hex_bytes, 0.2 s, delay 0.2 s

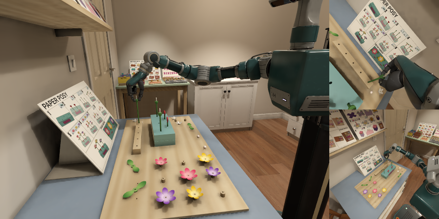R -152 237 877, 1 100 0, -90 1 -44, 3, tips 15 32 124, 16 58 125, 7 44 69, -10 40 61, -21 40 55. Base. Camera 404, -1 32 95, 100 3 0

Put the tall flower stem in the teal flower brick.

7F9805798800800800FFF8008008008008008008018017E980180D7EE7FF8047F0800800800
